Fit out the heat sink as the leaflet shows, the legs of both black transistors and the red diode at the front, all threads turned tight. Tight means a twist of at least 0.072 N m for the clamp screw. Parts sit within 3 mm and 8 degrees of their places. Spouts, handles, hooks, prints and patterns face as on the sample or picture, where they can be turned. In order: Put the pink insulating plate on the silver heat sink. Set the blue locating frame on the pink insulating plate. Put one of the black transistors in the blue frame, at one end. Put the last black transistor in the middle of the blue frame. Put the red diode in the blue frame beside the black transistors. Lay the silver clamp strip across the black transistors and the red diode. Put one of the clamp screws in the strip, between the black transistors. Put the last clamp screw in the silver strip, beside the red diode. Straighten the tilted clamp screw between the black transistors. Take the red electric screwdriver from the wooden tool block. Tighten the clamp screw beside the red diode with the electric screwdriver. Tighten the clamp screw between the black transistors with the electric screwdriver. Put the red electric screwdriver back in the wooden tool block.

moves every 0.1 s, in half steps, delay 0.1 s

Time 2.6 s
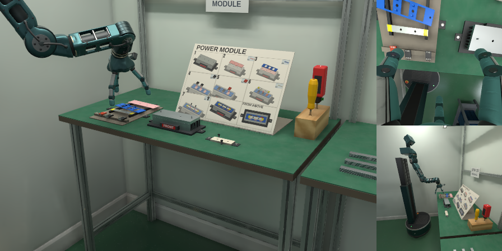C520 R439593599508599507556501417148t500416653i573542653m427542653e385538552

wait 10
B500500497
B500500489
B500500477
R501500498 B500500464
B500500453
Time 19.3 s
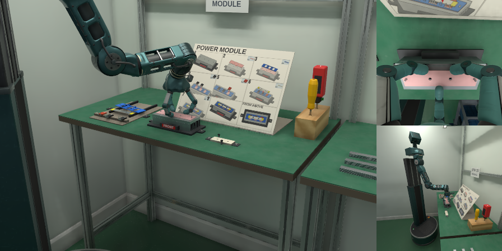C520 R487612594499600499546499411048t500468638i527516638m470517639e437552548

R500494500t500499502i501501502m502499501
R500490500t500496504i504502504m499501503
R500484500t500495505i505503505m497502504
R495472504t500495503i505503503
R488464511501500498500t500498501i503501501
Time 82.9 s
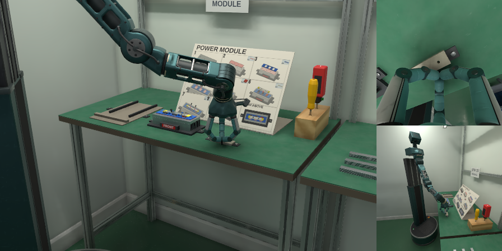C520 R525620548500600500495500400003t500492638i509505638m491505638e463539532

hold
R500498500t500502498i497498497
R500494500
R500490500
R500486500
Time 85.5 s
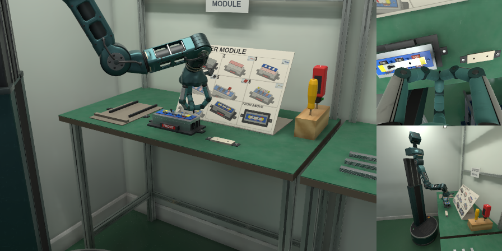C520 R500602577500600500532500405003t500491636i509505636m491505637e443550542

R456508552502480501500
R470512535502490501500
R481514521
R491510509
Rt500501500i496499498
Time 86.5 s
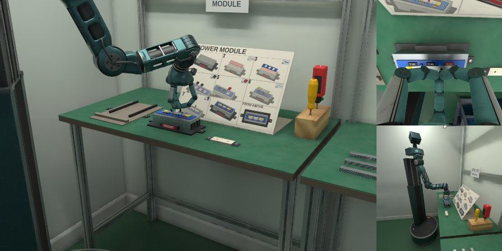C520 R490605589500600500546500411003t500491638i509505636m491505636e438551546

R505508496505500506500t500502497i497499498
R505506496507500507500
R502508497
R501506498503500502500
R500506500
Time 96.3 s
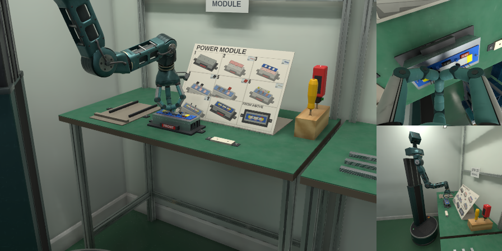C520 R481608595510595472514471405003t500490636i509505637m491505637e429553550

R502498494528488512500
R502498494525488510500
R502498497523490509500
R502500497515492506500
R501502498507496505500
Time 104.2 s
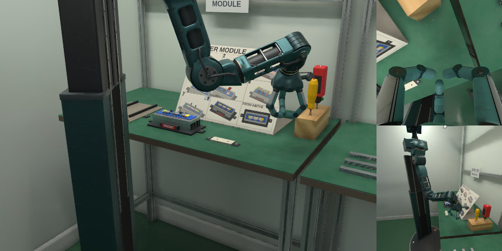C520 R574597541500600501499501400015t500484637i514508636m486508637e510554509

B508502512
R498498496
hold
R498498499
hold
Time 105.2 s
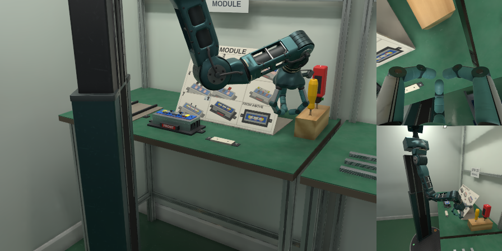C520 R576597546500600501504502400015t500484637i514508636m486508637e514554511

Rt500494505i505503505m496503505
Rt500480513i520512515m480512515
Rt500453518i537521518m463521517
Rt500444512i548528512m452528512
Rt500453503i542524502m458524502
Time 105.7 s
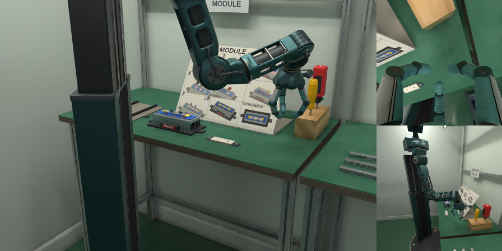C520 R576597546500600501504501400054t500464650i531518650m469518650e514554511

Rt500473497
Ri512507497m488507497
hold
hold
hold
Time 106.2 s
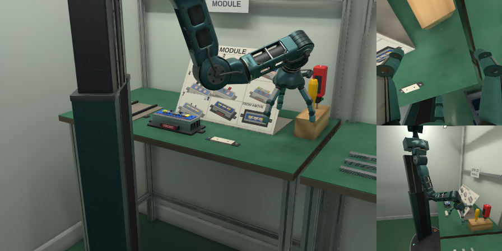C520 R576597546500600501504502400148t500416653i572542652m428542653e514554511

R507494505501504498500t500503500i498499500m501499500
R515484510501508496500t500511500i493496500m506496500
R528468519501516491500t500513500i489494500m510494500
R535452530501522488500t500511500i490494500m510494500
R540436538506526485500t500507500i490494500m509495500
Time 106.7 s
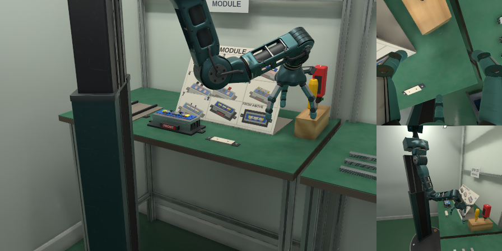C520 R579594548503600502498502400135t500425653i566538653m433539653e515553512

R537428541511528481500t500505500i490494500m509495500
R530422541517530480500t500504500i490494500m509495500
R523418540519528479500t500505500i490494500m509495500
R519414540521526481500t500507500i490494500m509495500
R519416543523524482500t500508500i490494500m509495500
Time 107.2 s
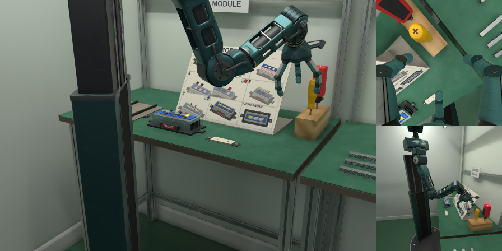C520 R588575558520598509475514404107t500435653i551530653m447531653e518552515

R534426553520524489500t500508500i490494500m510494500
R550442564516522499500t500508500i496498500m510494500
R564466569506516509500t500508500i496498500m504498500
R567490564495510518500t500508500m504498500
R566502559484508526500t500505500i499500500m501499500
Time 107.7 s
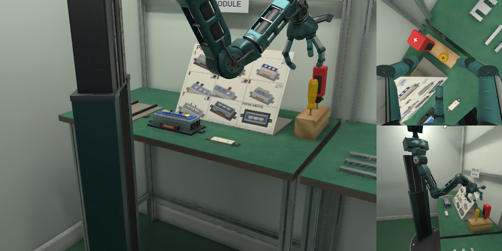C520 R598559572528594518458529414081t500447653i541523653m460523653e527547523

R560502554482506529500t500507499i488493497m513492497
R553502549482506529500t500502500i499499500m501499500
R547502545484506526500t500506499i494497499m506497499
R535502534489504516500t500502500i505503501m495503501
R522502520493502510500
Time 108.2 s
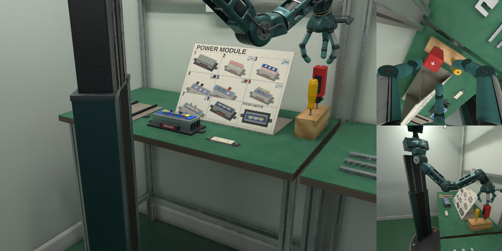C520 R612559586505600503448505415067t500454652i535520652m465520652e548527538

R510502507
hold
hold
R498500499500500500500
R500500500
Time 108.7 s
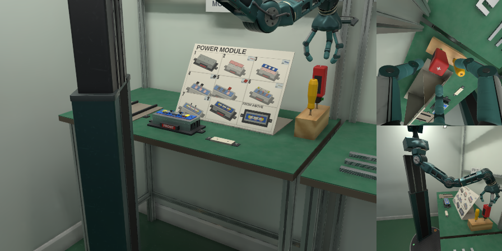C520 R615559588500600500447500415071t500456652i538522652m462522653e551520541

hold
hold
hold
R498508499t500502500i498499500m502499500
R498520499t500504499i495497499m505497499
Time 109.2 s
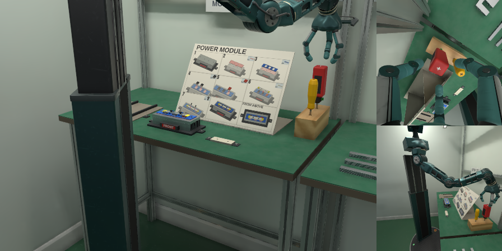C520 R615559588500600500447500415071t500456652i538522652m462522653e552520541

R496540499t500515497i481489495m519489495
R494558501t500501500i499499500m502499500
R492574501t500512498i486492496m514492496
R494582501t500494502i508505503m490506504
R497590500i507504502m490506503
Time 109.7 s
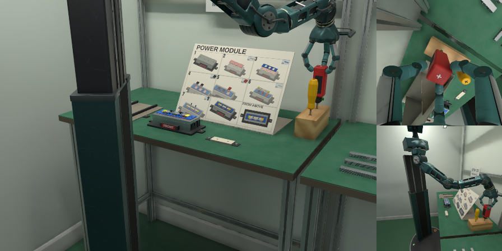C520 R614572588500600500447500415047t500467651i528516650m473515650e550523540

R499578502i510506503m487507503
R502552501i505503501m496503501
R500530500i501500500
R498510499m502499500
R498502499m502499499
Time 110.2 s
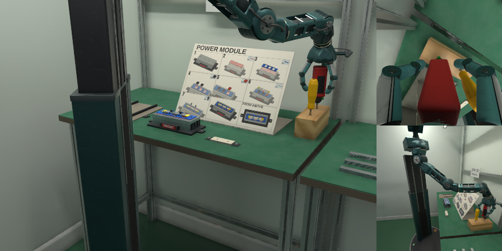C520 R614586589500600499447499415066t500460652i537521653m463521653e548525539

Ri499499500
hold
Rt500503500i497499500m502499500
Rt500508500i493496500m507496500
Rt500512500i489494500m510494500
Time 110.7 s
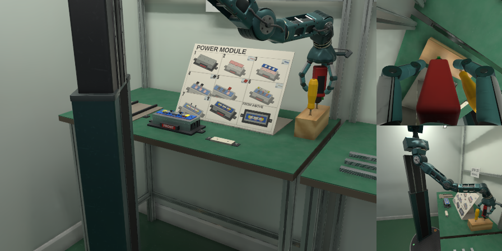C520 R614586588500600500447500415063t500460653i535520653m465520652e548525539

Rt500512500i489494500m510494500
Rt500501500i499499500m501499500
Rt500508496i489494495m509495496
Rt500521490i474485485m522487487
Rt500532483i462478474m535480476
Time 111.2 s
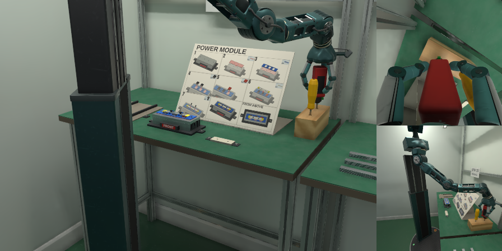C520 R614586588500600500447500415043t500469652i527516652m476514651e548525539

Rm531482479
R500492500i464479476
R500482500m529483481
R500468500
R500458500
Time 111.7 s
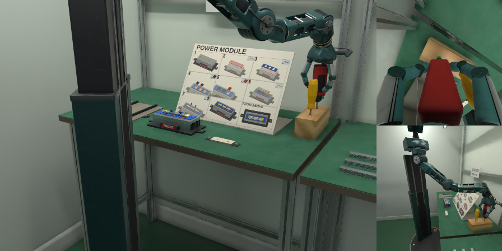C520 R614585588500600500447500415039t500470651i526515651m479512650e548526539

R500444500
R500436500
R500436500
R495446497
R479458488
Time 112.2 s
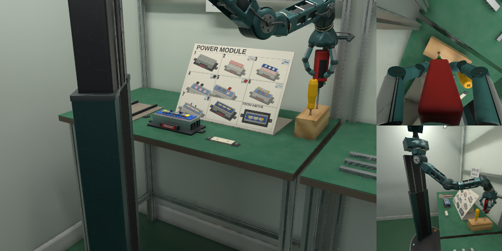C520 R614573588500600500447500415039t500470651i526515651m479512650e548525540

R456474476
R429486462500494500500i464478476
R410492451500488500500i464478476
R400498444500486500500i464478476
R398500443499488502500i464478476
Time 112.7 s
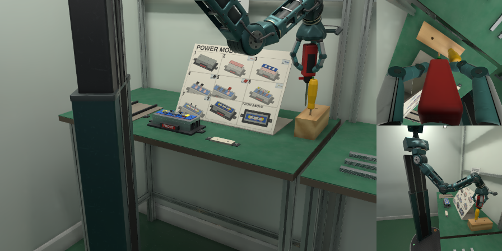C520 R598566580501600500452501412039t500470651i526515651m479512650e540535535

R397502445499488502500i465478476
R396500447499488502500i465478476
R394502453499488502500i465477476
R391500460499488502500i465477475
R387502470500488503500i465477475
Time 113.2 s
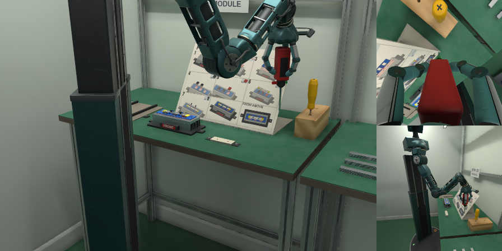C520 R572567567501600500461501408039t500470651i526515651m479512650e522549524

R386502479500488503500i465477475
R389502491499480502500i465477476
R392500500499472502500i465477476
R397500511499464502500i465477476
R400502518499462502500i465477476
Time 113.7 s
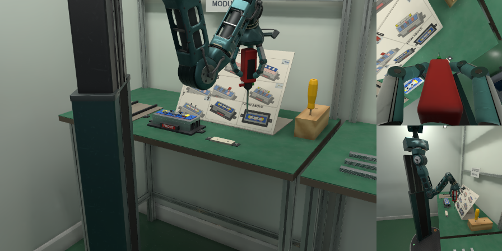C520 R544567564501600500477501403039t500470651i526515651m479512650e505555517

R402502529499462502500i465477476
R402502536499462502500i465477476
R401500543500462503500i465477476
R401500548500462503500i465476476
R401500550502462501500i465476476
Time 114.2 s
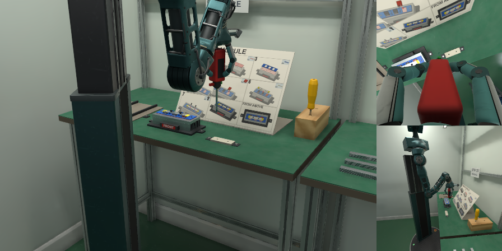C520 R522568571501600500507500400039t500470651i526515651m479512650e497557515

R404500550502462501500i465476476
R415500545502462501500i465476476m529484482
R428500537500464503500i465476476
R438502532500472503500i465476476
R448504529502482501500i465476475
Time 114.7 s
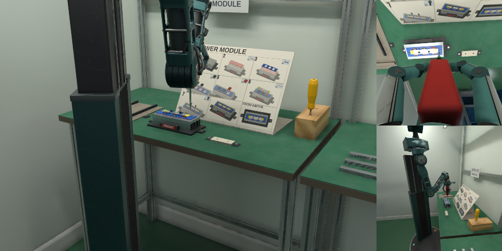C520 R498568584500600500542500409039t500470651i526515651m479512650e495556520

R462510520500490500500i465476475
R475512512i465476475m528484482
Ri465476475
R497502500i465476475
Ri465476475
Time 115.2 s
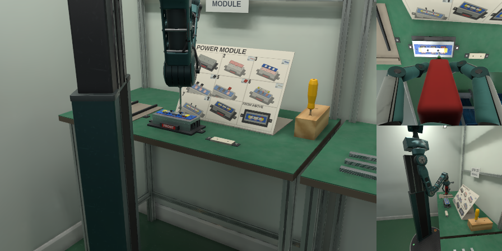C520 R490570588500600499548499412039t500470651i526515651m479512650e493556522

Ri465475475
Ri465475475
Ri465475475
Ri465475475
Ri465475475m528484483
R500498500i465475475
R500500503i465475475
R500504507i465475475
R500506507497500500500i465475474m528485483
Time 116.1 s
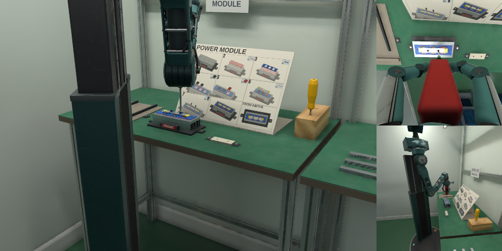C520 R490571588500600500547500412039t500470651i526515651m479512650e493556522

R498508506i465475474
R498508503i465475474
R500508500i465475474m527485483
R501508498i465475474m527485483
R501508498i465475474
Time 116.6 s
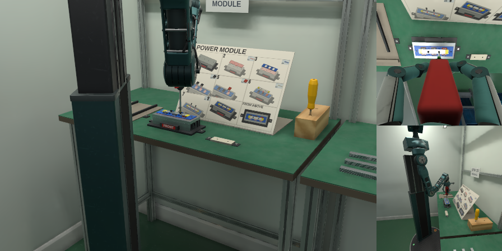C520 R490573589500600498547499412039t500470651i526515651m479512650e493556522

R500512500t501531484i465475474m527485484
R500514500i465475474
Ri465475474
R500514497t501531484i465474474
Rt501531484i465474475m526485485
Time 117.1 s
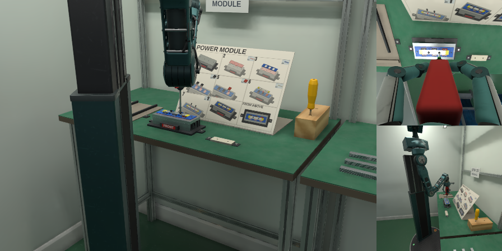C520 R490574589500600499548500412039t500470651i526515651m479512649e493556522

Rt501531484i465474475
Rt501531484i465474474
Rt501531484i465474474
R501514498t501531484i465474474
Rt501531484i465474474
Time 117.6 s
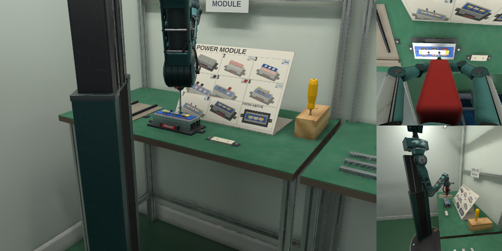C520 R490574589500600499548500412039t500470651i526515651m479512649e493556522

R500514497i465474474m526486485
R500514497t501531484i465474474
Rt501531484i465474474
Rt501531484i465474474
Rt501531484i465474474m525486486
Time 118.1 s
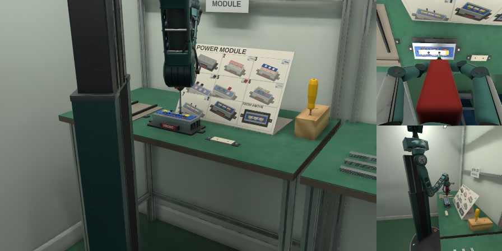C520 R490574589500600499548500412039t500470651i526515651m479512649e493556522

R500514497t501531484i465474474
Rt501531484i466474474
Rt501531484i466474474
Rt501531484i466474474
Rt501531484i466474474m525486486
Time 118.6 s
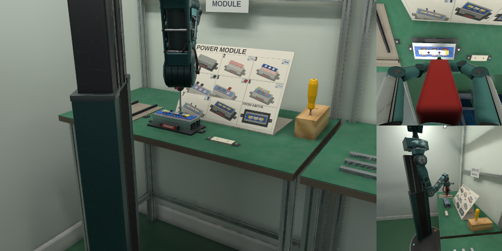C520 R490574589500600499548500412039t500470651i526515651m479512649e493556521

Rt501531484i466474474m525486486
R501512498t501531484i466474474m525486486
Rt501531484i466474474
Rt501531484i466474474
R500514497t501531484i466473474
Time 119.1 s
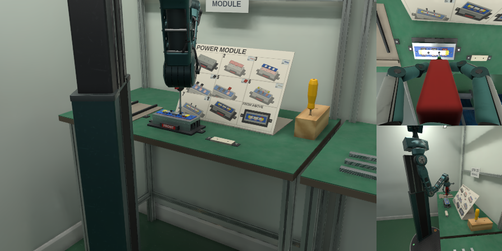C520 R490574589500600499548499412039t500470651i526515651m479512649e493556521

R500516497t501531484i466473474m524486487
Rt501531484i466473474
Rt501530484i466473475
R501514498t501530484i466473474
Rt501530485i466473474
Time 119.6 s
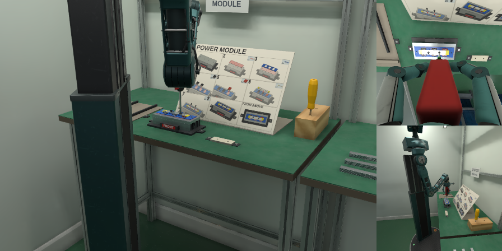C520 R490575589500600499548500412039t500470651i526515651m479512649e493556521

Rt501530485i465473473
Rt501530485i465473473m524487487
Ri465473473
Ri465473473
Ri465473473
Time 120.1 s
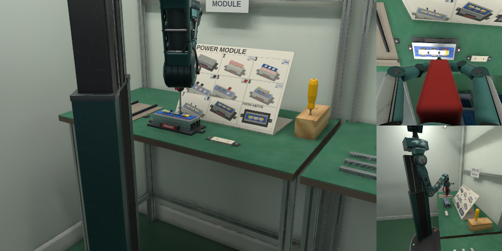C520 R490575589500600499549500413039t500470651i526515651m479512649e493556521

Rt501530485i465473473
Rt501530485i465472473
R501510498t501530485i465472473m523487488
R501506498t501530485i465472473
R501498498t501530485i465472473
R501486498t501530485i465472473
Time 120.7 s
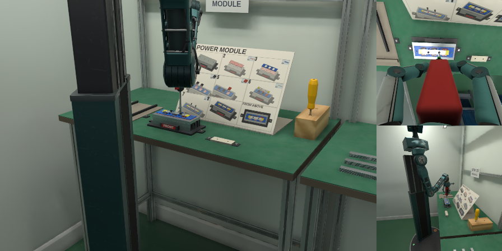C520 R490575589500600499549499413039t500470651i526515651m479512649e493556521

R494480501t501530485i465472473
R485474507t501530484i465472472
R471472517t500530485i464479476m531482478
R458472525
R453472528
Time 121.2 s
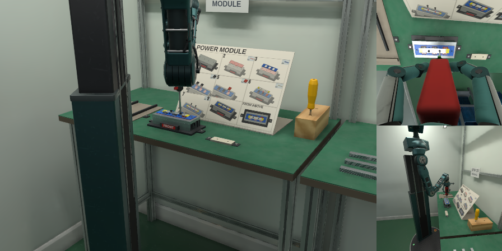C520 R488574590500600496549496413040t500470651i526515651m479512651e492555523

R460472526
R470472523509504504500
hold
hold
R481470516
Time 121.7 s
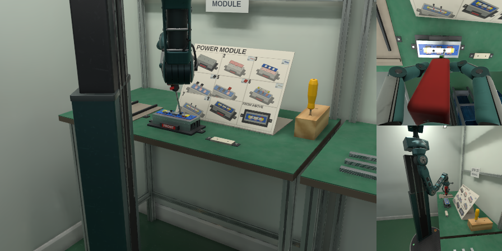C520 R483575592503600494549493413040t500470653i526515651m479512651e490555526

hold
hold
R484468513
hold
hold
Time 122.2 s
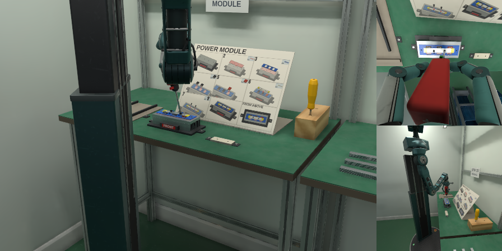C520 R483575592504600494548493413040t500470653i526515651m479512651e490555527

R488474511
R491478509
R500482503
R506486499
R511490495
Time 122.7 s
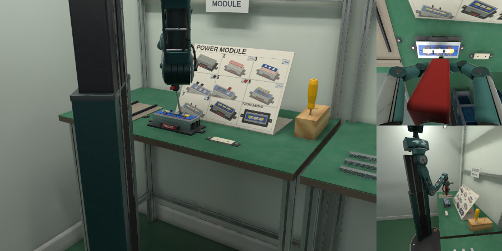C520 R484575592503600496548495412039t500470653i526515650m479512650e491555526

R515492493
R516494491
R519496491
R519496491
R516496491
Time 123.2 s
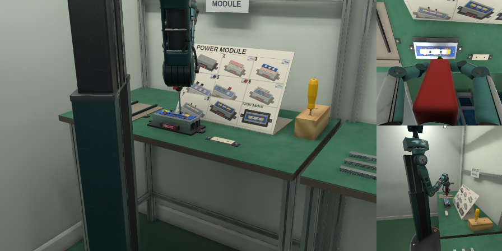C520 R488574590501600498547498412039t500470652i526515650m479512650e492555522

hold
Rm529483479
hold
hold
hold
hold
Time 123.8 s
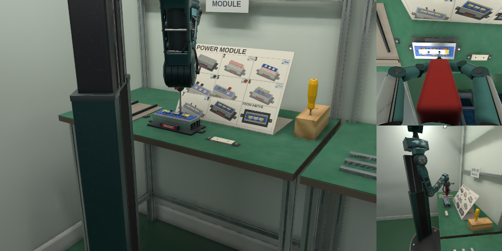C520 R490574589499600499547499412039t500470652i526515651m480512650e493556521

R501498498500500500500
hold
R501496498
R500494500
R500490500
